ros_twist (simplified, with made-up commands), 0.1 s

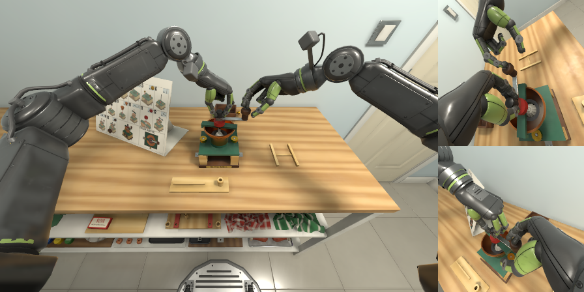R 503 -95 249, -22 61 -76, 94 34 0, 36, tips 15 21 124, 24 73 125, 7 72 125, -10 41 66, -22 39 59. L 530 -2 214, 0 0 -100, -29 96 0, 14, tips 15 -33 124, 24 -59 125, 6 -65 126, -10 -43 56, -22 -42 51. Base. Head 0 46. Camera 104 -2 499, 70 0 -72, 0 -100 0

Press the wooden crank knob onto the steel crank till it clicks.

right_twist: {linear: {x: 0.000, y: 0.000, z: -0.016}, angular: {x: 0.00, y: 0.00, z: 0.00}}
right_gripper: {position: 0.037}
right_thumb: {thumb_x: 0.000, thumb_y: 0.000, thumb_z: 0.000}
right_index: {index_x: 0.000, index_y: 0.000, index_z: 0.000}
right_middle: {middle_x: 0.000, middle_y: 0.000, middle_z: 0.000}
right_ring: {ring_x: 0.000, ring_y: 0.000, ring_z: 0.000}
right_little: {little_x: 0.000, little_y: 0.000, little_z: 0.000}
left_twist: {linear: {x: -0.005, y: 0.007, z: 0.002}, angular: {x: 0.00, y: 0.00, z: 0.00}}
left_gripper: {position: 0.000}
left_thumb: {thumb_x: 0.000, thumb_y: 0.015, thumb_z: -0.001}
left_index: {index_x: 0.000, index_y: 0.000, index_z: 0.000}
left_middle: {middle_x: 0.000, middle_y: 0.000, middle_z: 0.000}
left_ring: {ring_x: 0.000, ring_y: 0.000, ring_z: 0.000}
left_little: {little_x: 0.000, little_y: 0.000, little_z: 0.000}
cmd_vel: {linear: {x: 0.000, y: 0.000}, angular: {z: 0.00}}
head: {pan: 0.00, tilt: 0.00}
